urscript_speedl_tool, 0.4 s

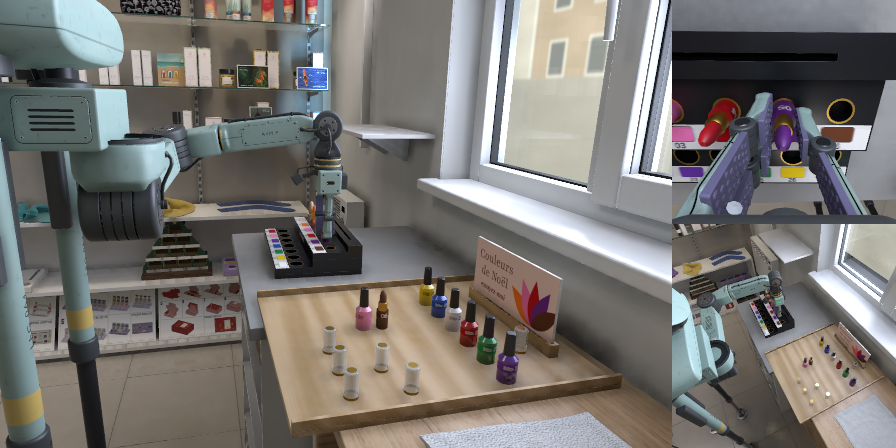R -17 314 1143, 0 100 0, 21 0 -98, 19. Base. Camera 402, 1 25 97, 100 -2 0

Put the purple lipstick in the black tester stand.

speedl(in_tool([0.000, 0.000, 0.008, 0.00, 0.00, 0.00]), a=5)
rq_move(225)
set_base([0.000, 0.000, 0.000])
